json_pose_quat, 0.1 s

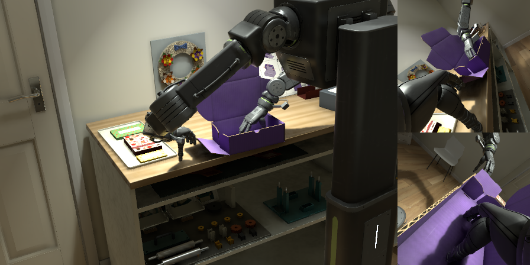R 420 -23 854, 1 1 -100, 15 99 2, 75, tips 13 -5 105, 18 83 105, 3 83 105, -10 83 102, -23 83 89. L 410 279 901, 13 -27 -95, -41 86 -30, 75, tips 13 9 104, 18 -78 105, 3 -78 105, -10 -78 102, -23 -80 90. Base. Camera -880 991 1597, 79 -47 -40, -53 -84 -7
{"right": {"position": [0.420, -0.023, 0.854], "rotation": [0.004, 0.073, 0.997, 0.008], "gripper": 0.075, "thumb": [0.013, -0.005, 0.105], "index": [0.018, 0.083, 0.105], "middle": [0.003, 0.083, 0.105], "ring": [-0.010, 0.083, 0.102], "little": [-0.023, 0.083, 0.089]}, "left": {"position": [0.410, 0.279, 0.901], "rotation": [0.036, -0.220, 0.963, -0.149], "gripper": 0.075, "thumb": [0.013, 0.009, 0.104], "index": [0.018, -0.078, 0.105], "middle": [0.003, -0.078, 0.105], "ring": [-0.010, -0.078, 0.102], "little": [-0.023, -0.080, 0.090]}, "base": [0.000, 0.000, 0.000]}

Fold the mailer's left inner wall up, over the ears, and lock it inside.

{"right": {"position": [0.418, -0.026, 0.848], "rotation": [-0.001, 0.072, 0.997, -0.002], "gripper": 0.073, "index": [0.017, 0.084, 0.105], "middle": [0.004, 0.078, 0.107], "little": [-0.023, 0.084, 0.088]}, "left": {"position": [0.412, 0.257, 0.929], "rotation": [0.022, -0.183, 0.975, -0.123], "gripper": 0.063, "thumb": [0.013, 0.001, 0.105], "index": [0.018, -0.076, 0.105], "middle": [0.003, -0.076, 0.105], "ring": [-0.010, -0.077, 0.102], "little": [-0.023, -0.078, 0.091]}}
